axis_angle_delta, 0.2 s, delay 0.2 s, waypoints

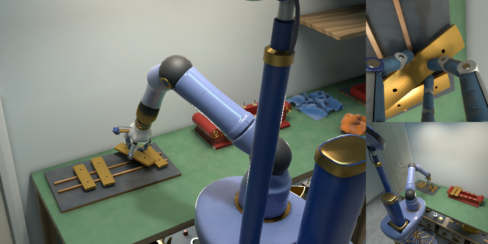R 630 133 57, 34 11 -93, 70 -69 17, 31, tips 0 -32 146, 8 5 139, -23 17 146. Base. Camera -627 735 1042, 71 -47 -52, -53 -85 4

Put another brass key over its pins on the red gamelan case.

position: 0.0 0.0 3.0; rotation: -0.51 0.83 -0.21 0.1; gripper: 1.6; thumb: 0.0 2.2 -0.9; index: 0.0 0.0 0.1; middle: 1.9 -2.5 -1.5
base: 0.0 0.0 0.0
